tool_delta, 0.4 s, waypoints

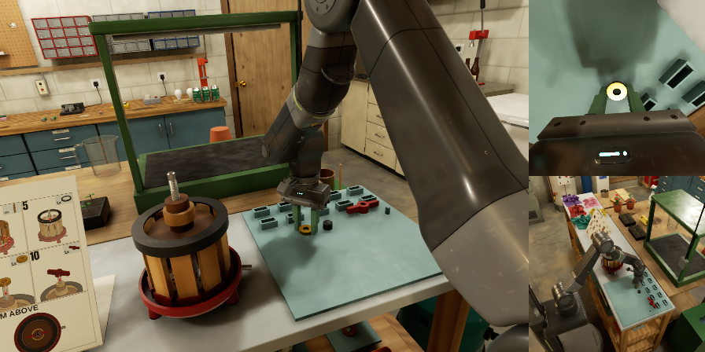R 73 449 676, 0 100 0, -84 0 54, 35. Base. Camera 471, -3 41 91, 100 7 0

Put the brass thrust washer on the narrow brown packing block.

R505502463500500500466 B500500500
